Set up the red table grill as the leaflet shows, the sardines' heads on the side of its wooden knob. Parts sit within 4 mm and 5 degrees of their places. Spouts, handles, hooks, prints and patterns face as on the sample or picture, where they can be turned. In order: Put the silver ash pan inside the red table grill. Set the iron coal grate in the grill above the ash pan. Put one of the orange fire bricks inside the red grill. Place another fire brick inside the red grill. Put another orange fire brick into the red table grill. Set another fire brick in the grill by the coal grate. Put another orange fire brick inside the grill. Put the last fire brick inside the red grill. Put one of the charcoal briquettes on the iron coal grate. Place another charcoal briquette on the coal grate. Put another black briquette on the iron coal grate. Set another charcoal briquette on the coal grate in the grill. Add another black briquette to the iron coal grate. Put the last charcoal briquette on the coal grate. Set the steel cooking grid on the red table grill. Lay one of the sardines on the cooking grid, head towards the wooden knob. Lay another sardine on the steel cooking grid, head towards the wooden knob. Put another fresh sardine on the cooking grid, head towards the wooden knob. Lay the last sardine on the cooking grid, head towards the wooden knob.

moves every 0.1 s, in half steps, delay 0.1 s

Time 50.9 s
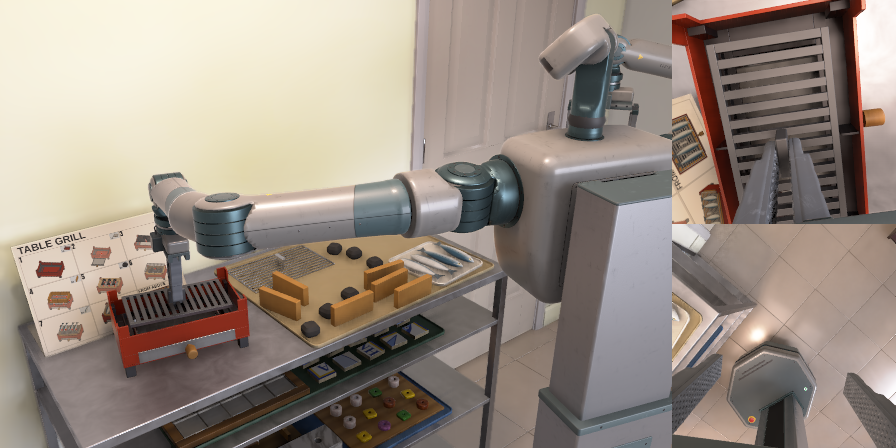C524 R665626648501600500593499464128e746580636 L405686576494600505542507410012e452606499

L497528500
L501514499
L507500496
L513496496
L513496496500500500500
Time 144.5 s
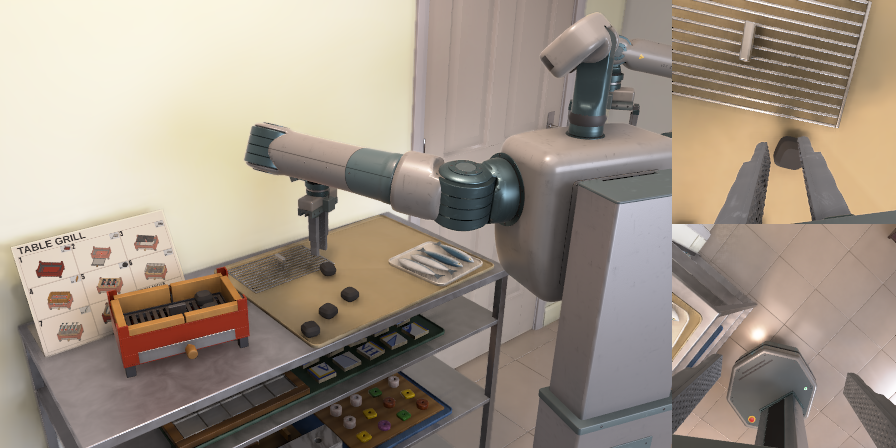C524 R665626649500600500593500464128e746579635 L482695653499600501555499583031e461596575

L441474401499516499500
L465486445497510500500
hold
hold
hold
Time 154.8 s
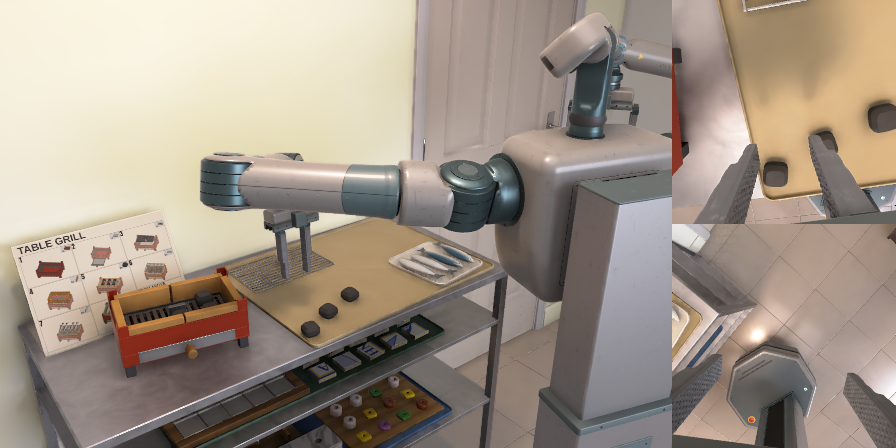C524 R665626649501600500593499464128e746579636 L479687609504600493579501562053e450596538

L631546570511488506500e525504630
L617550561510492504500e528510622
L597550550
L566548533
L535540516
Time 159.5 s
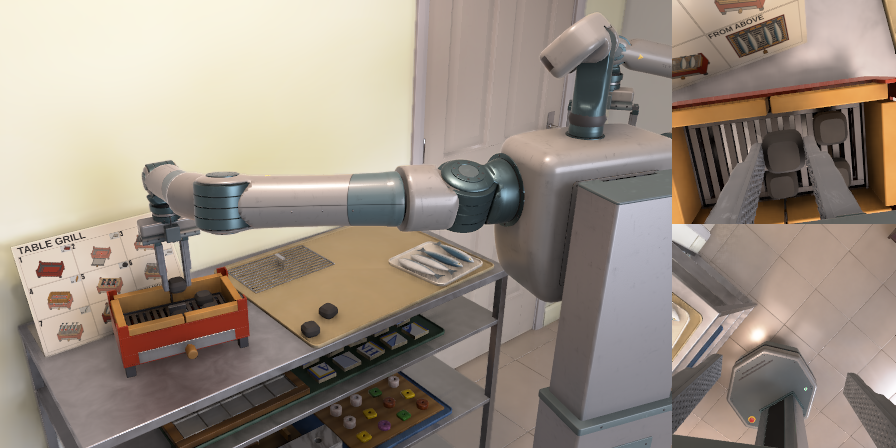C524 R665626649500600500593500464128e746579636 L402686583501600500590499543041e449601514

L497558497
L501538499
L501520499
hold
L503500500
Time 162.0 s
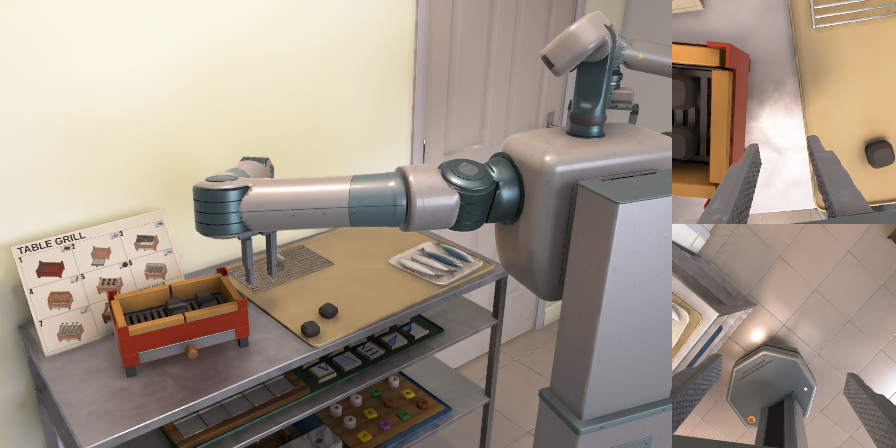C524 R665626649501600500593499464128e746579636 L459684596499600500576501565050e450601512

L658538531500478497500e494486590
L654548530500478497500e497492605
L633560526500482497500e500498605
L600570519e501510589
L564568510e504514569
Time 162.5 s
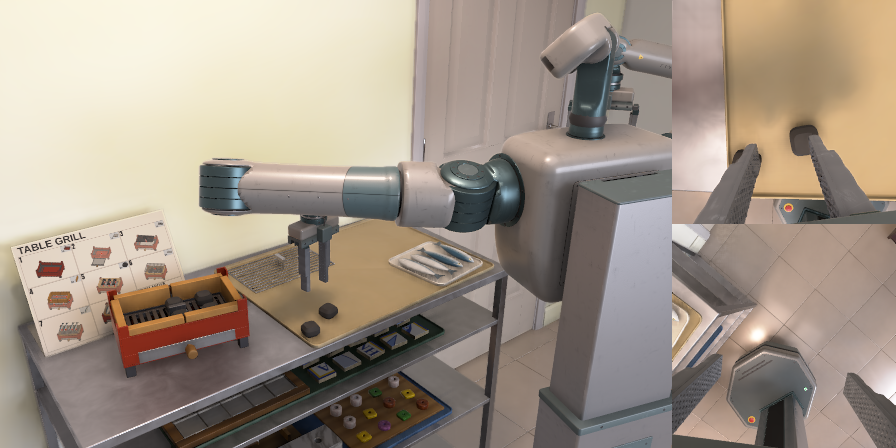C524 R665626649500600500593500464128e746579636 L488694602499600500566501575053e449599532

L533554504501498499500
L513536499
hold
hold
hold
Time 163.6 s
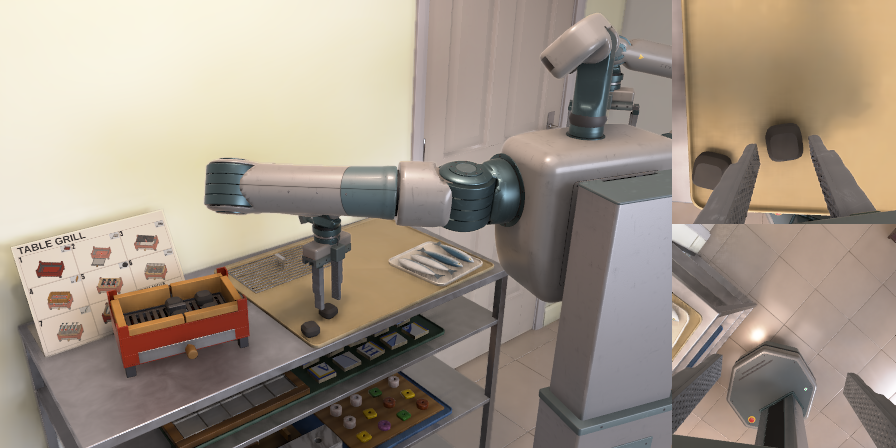C524 R665626649500600500593500464128e746579636 L492707603500600500565500576053e449604539

L501528499
L501516499
L501506499500500500460
L501500499500500500460
L501498499500500500460
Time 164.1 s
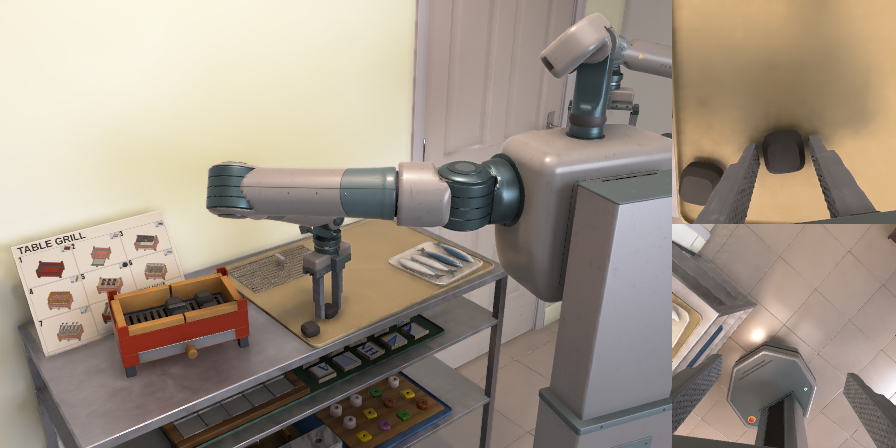C524 R665626649500600500593500464128e746579636 L492712603500600500565500576041e450605541

L500498497500500500490
L500494497500500500490
L500478497500500500490
L501456499e499480490
L496424499e497470475
L486396500500504500500e497460466
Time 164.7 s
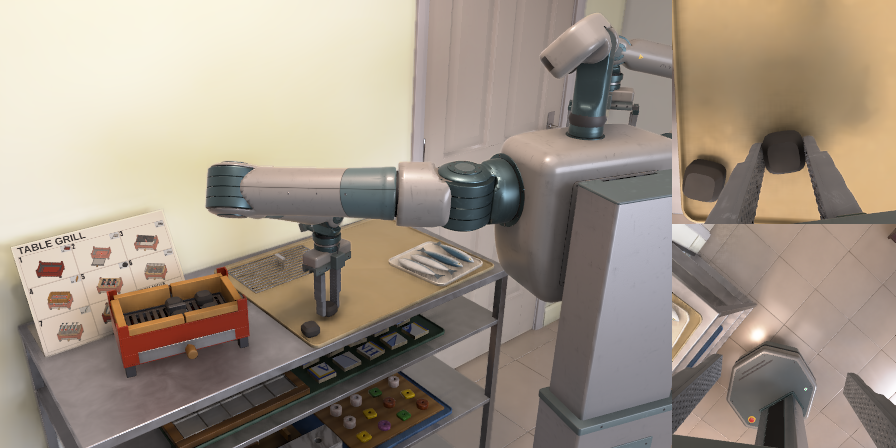C524 R665626649501600500593500464128e746579636 L492706603500600500565500576041e449603538

L463376497500508500500e497460446
L438370497500512500500e497466435
L405388496500514500500e499478428
L377416493500516500500e502492436
L356446486500516500500e502504434
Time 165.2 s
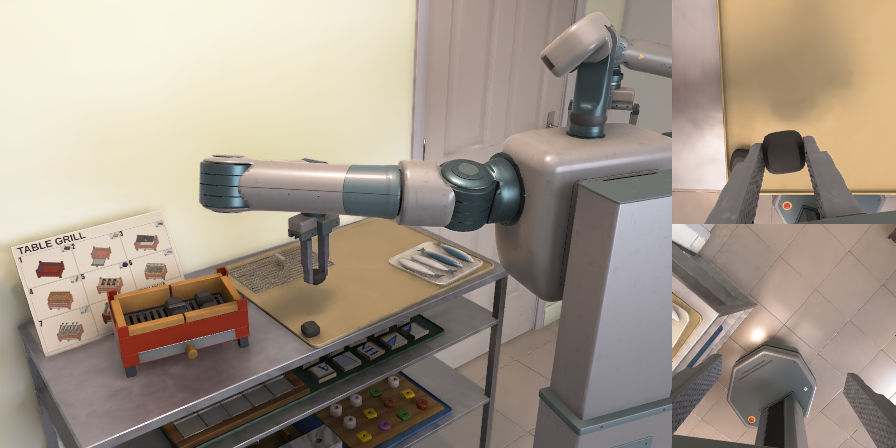C524 R665626649500600500593500464128e746579636 L480683603500600501570499571041e449597524

L347466477499516501500e503508441
L346476461499516501500
L350480449500516503500
L354480436500518503500
L359480426500518503500
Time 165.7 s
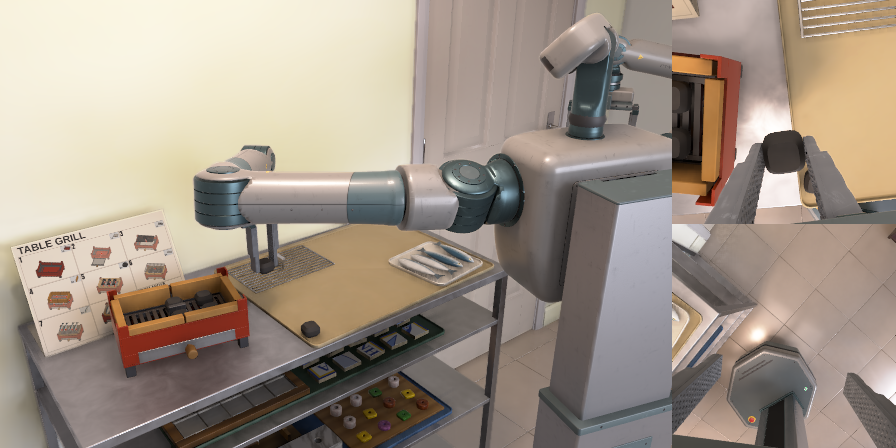C524 R665626649500600500593500464128e746579636 L445676595501600500579499561041e450600510

L360480419500518503500
L363482413500516503500
L364484409500516503500
L367490406499516501500
L370506406497516503500
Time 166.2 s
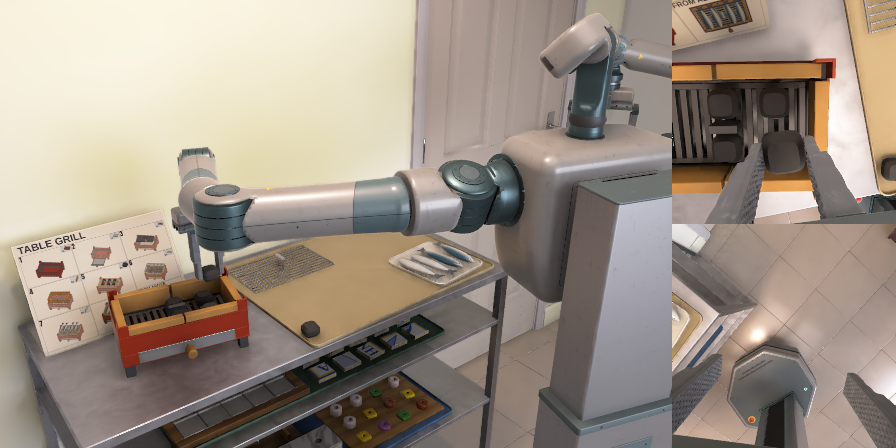C524 R665626649500600500593500464128e746579636 L415673577501600501586498551041e452604500

L376524409499516504500
L391556422499514504500
L411582436500510503500
L444592460
L470586479
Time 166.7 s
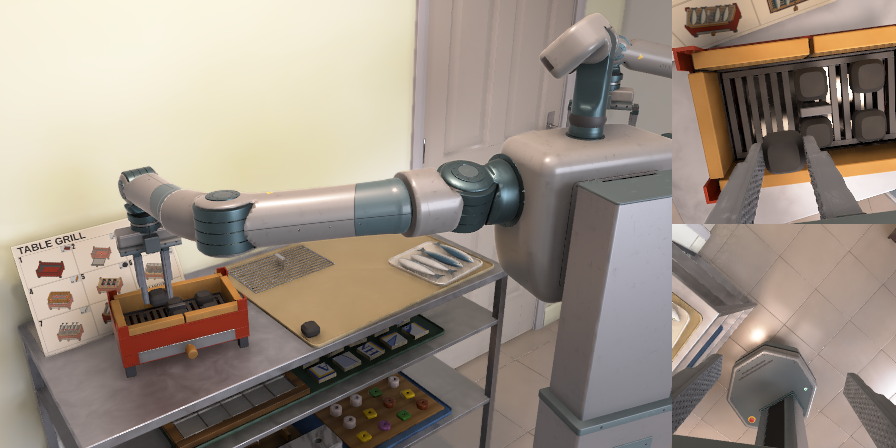C524 R665626648500600500593500464128e746579636 L395683563502600501590498543041e452605501

L492564491
L500542497
L503522497
hold
hold
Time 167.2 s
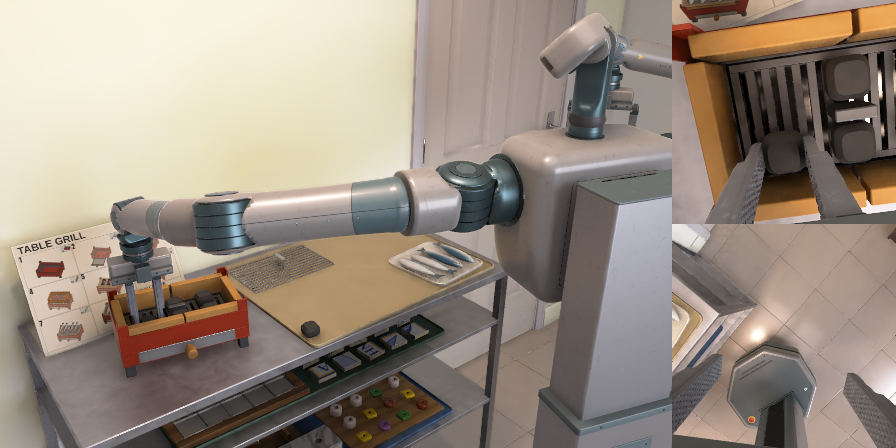C524 R665626649500600500593500464128e746579636 L392695561501600500590499543041e451606503

hold
L503498500500500500510
L503498500500500500509
hold
hold
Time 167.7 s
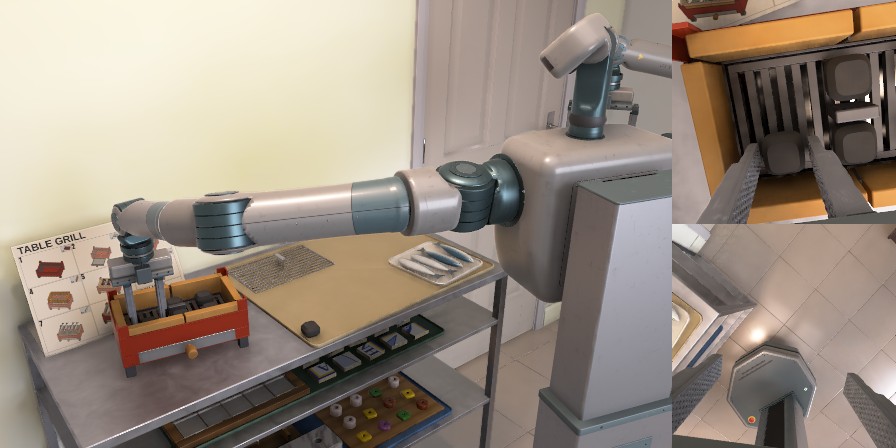C524 R665626649501600500593499464128e746579636 L392695561500600500590499543050e451606503

L501494499
L501476499
L506452500
L520422503
L542402509
L578406516
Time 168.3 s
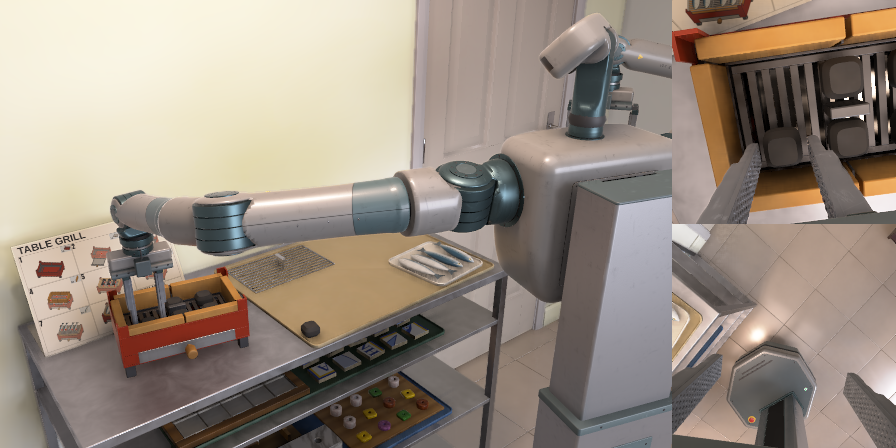C524 R665626649501600500593499464128e746579636 L394687562500600500590499543050e452605499

L610422523
L636448529
L647470531
L653490534
L654502533e509510486
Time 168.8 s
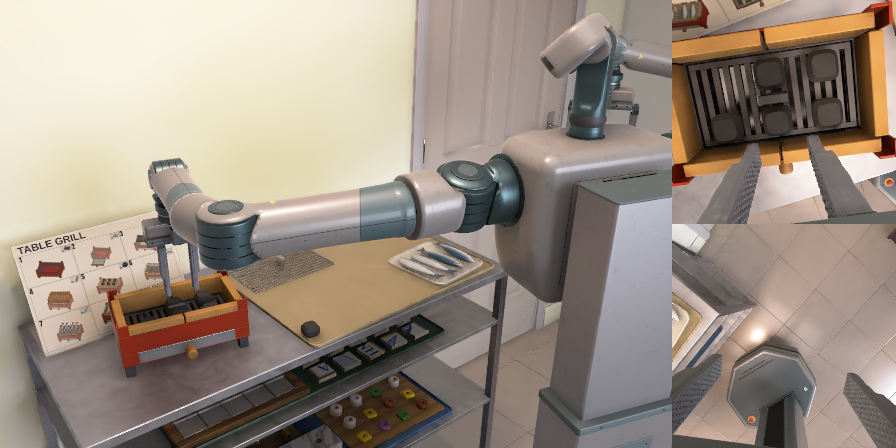C524 R665626648501600500593499464128e746579636 L418674567499600500590501543050e455607489

L655510534
L655516534500498497500
L654524533
L653532534500498497503
L648542533
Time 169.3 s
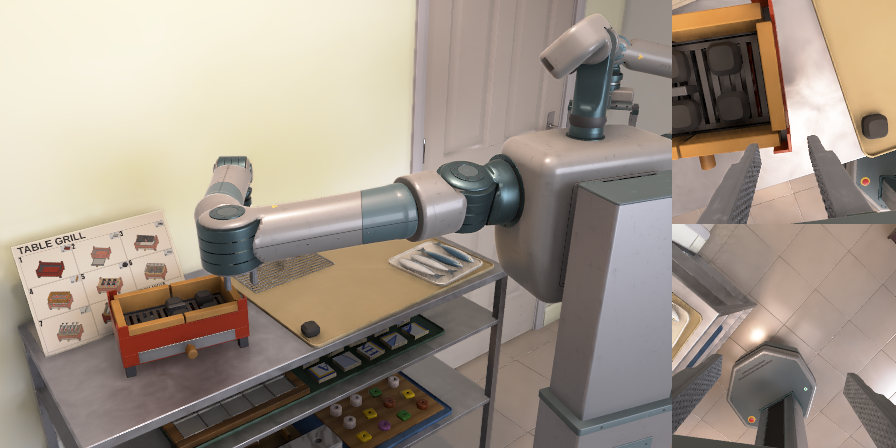C524 R665626649501600500593499464128e746579636 L453677575499600500590501544053e455607490

L646552533
L634572527
L616586523
L583592516
L552586510e486502554
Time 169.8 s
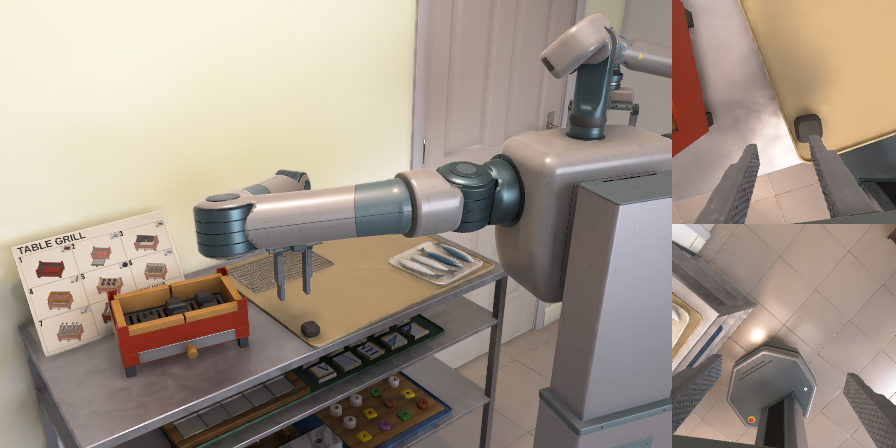C524 R665626649501600500593500464128e746579636 L477690581499600500590501544053e451606503

L525566503e491502540
L511544500e496500524
L503524497
hold
hold
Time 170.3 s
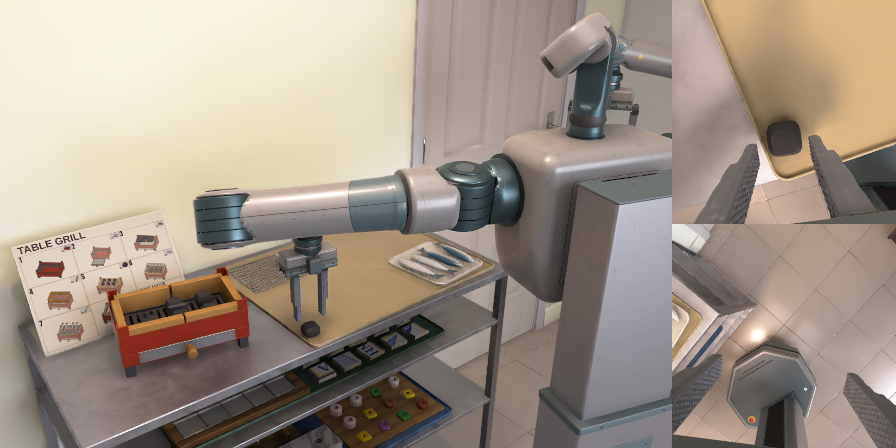C524 R665626649500600500593500464128e746579636 L481702582500600500590500544053e450607508

hold
L501512499
L503524500500498500500
L503538500
L503542500
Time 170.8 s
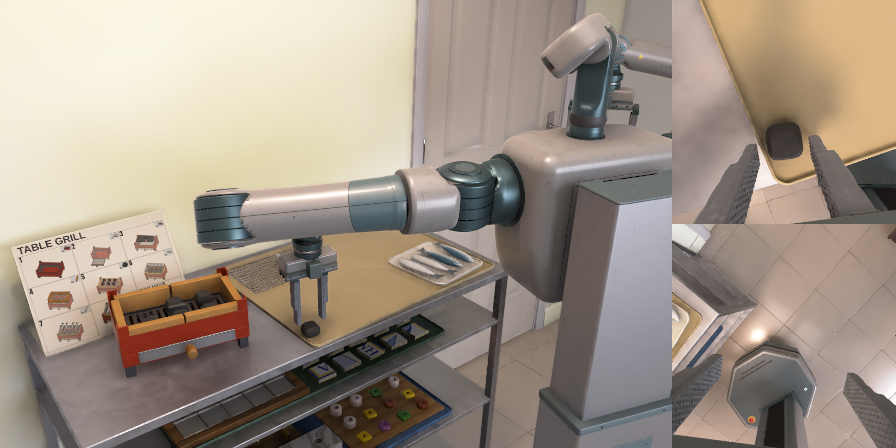C524 R665626649500600500593500464128e746579636 L482706582500600500590500544053e450607510

L500538497
L501528499
L501516499
L501506499500500500460
L500500497500500500460
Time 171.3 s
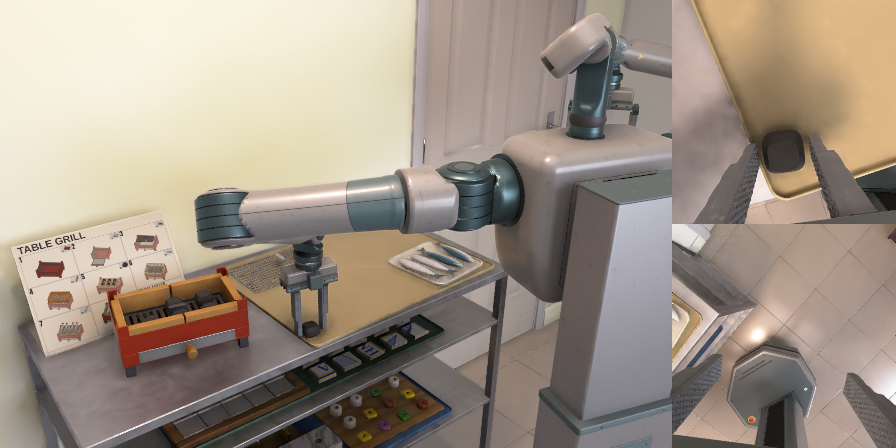C524 R665626649500600500593500464128e746579636 L482712582500600500590500545049e450608512

L500498497500500500460
L501498499500500500490
L501496499500500500490
L501480499500500500490
L500458497
L493424499
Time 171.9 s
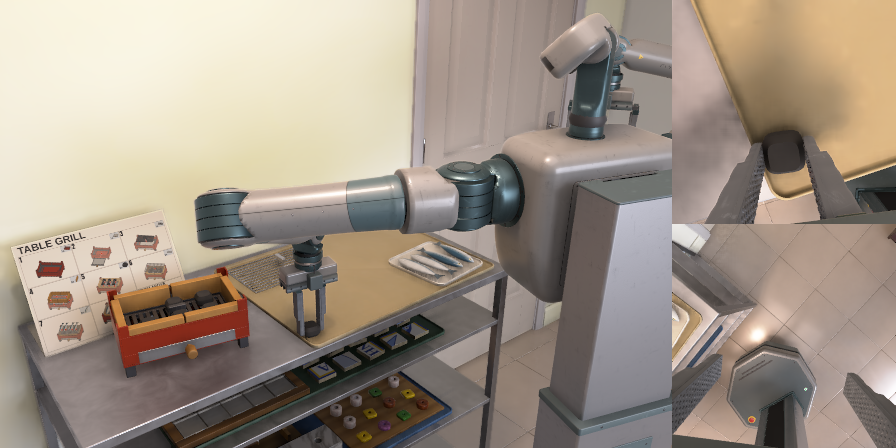C524 R665626649500600500593500464128e746579636 L481710582500600500589500545040e450608511

L483396497
L459378496
L436372493
L408380493
L385396490
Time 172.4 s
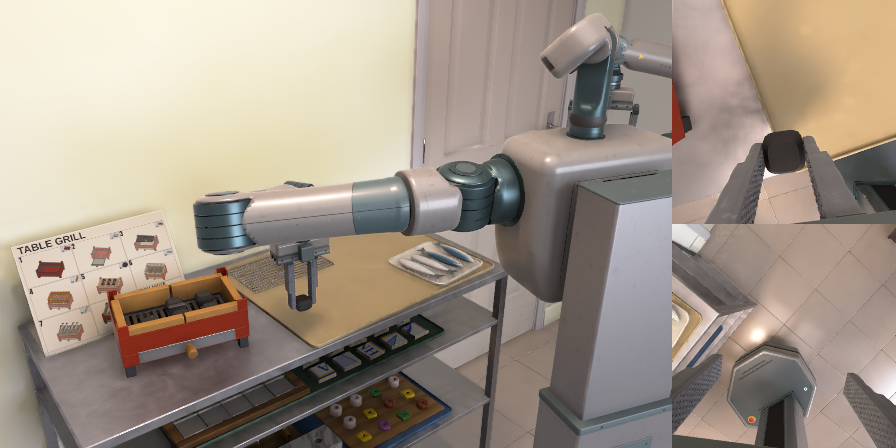C524 R665626649500600500593500464128e746579636 L472685582501600500590499545040e452606499

L367420488499502501500
L356438488
L347456488
L343470487
L342482485
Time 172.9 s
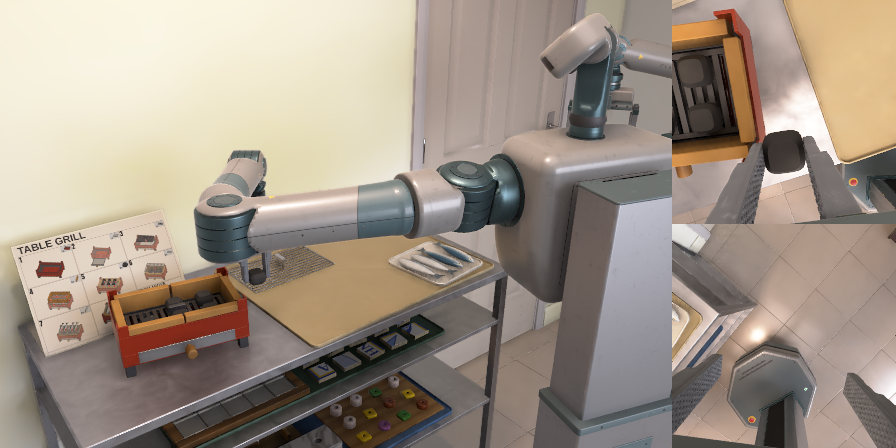C524 R665626649500600500593500464128e746579636 L441672580501600500590499544040e453605495

L340492487500502503500
L340500487
L339508488
Re499500501 L342520488e484484569
L347536488e484484583
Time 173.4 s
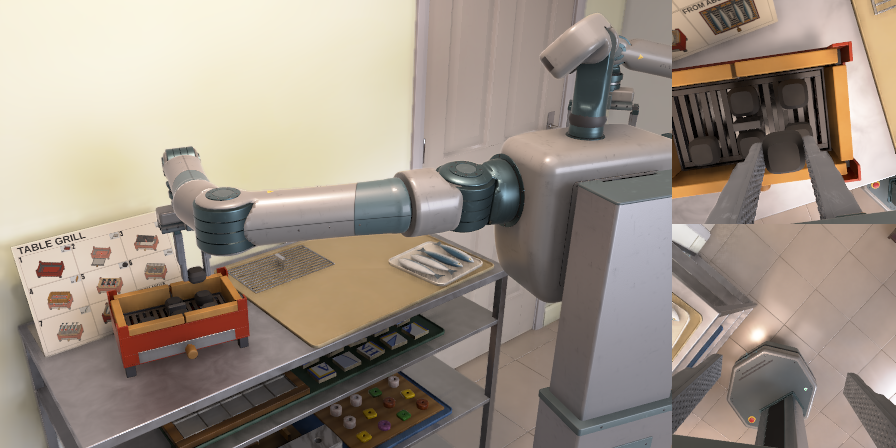C524 R665626649500600500593500464128e746579636 L411672577502600500590498543040e451604505

L364560488e487492589
L387582488e490504592
L426590491e494514574
L462582496
L486562497
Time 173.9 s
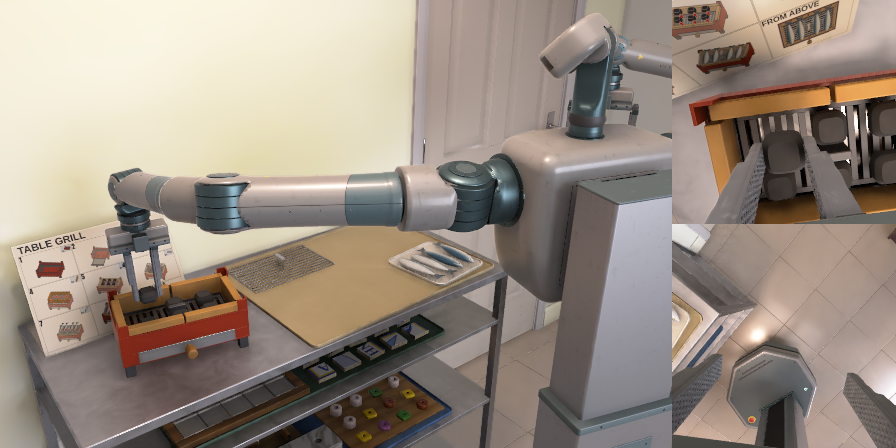C524 R665626649501600500593500464128e746579636 L387687576502600500590499543040e449604521

L497542497
L501522499
hold
hold
hold
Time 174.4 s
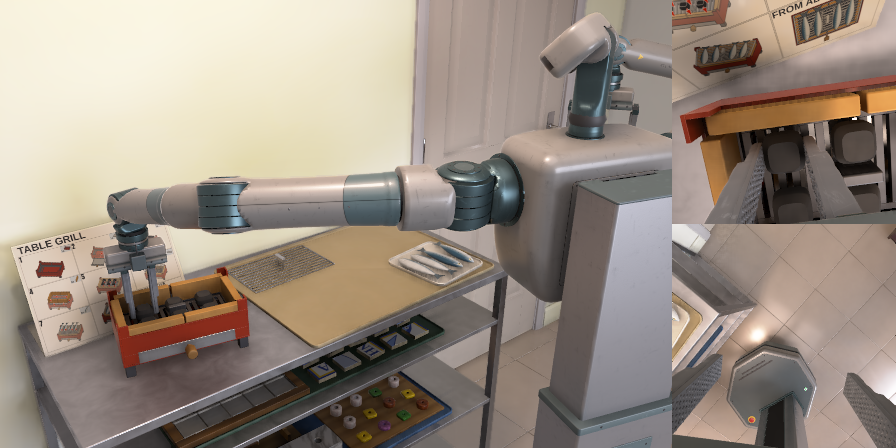C524 R665626648500600500593500464128e746579636 L385694575500600500590500543041e449606523

hold
L501500499500502500510
L501500499500502500509
hold
hold
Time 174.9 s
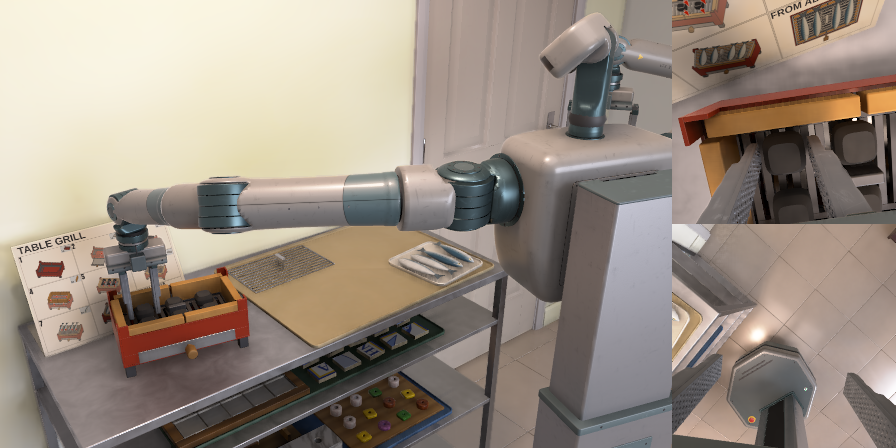C524 R665626649501600500593499464128e746579636 L385695576500600500591500542049e449606523

L504484499
L503462497
L508436506
L520412520
L541414550500498500497
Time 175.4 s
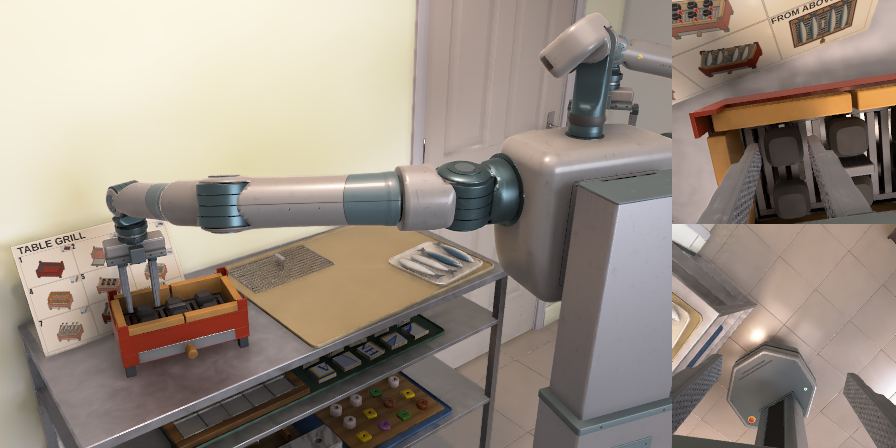C524 R665626648501600500593499464128e746579636 L386687577500600500591500542049e449603521

L565440579500496500500
L585472608500494500500
L594498620500492500500e501488552
L599508625500490500496e500490568
L599514622500490500500e503492574
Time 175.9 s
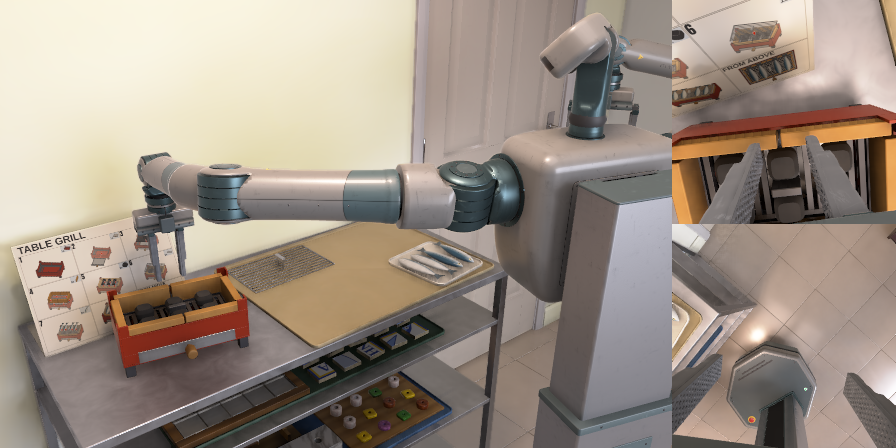C524 R665626649501600500593499464128e746579636 L402680598500600500589500546042e449600527

L599514622501490499500e505492582
L599516622501490499500
L599516625501490499495
L599516625500490500500
L597516623500490500500
